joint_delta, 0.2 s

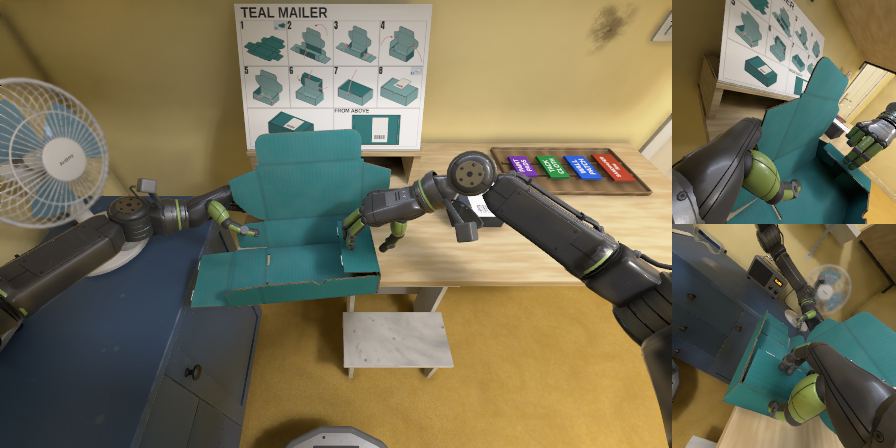R joints 54 39 -56 98 96 -64 -44, 455 -61 947, 2 21 -98, 5 98 21, 47, tips 15 17 125, 24 79 126, 7 79 125, -10 40 66, -21 39 59. L joints 45 54 -59 83 142 -41 -13, 515 156 954, -22 -89 -40, -96 27 -7, 58, tips 15 -13 124, 21 -89 125, 4 -82 125, -13 -82 121, -27 -81 110. Torso joints 444. Base. Head 0 49. Camera 99 1 1410, 66 0 -75, 0 -100 0

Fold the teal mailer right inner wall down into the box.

R500496488492483497508498t500500500i500496500m498498502r500500499l499500500 L540528451513464522614496t500498500i500502500m500500500r500503500l500499499 B500500500
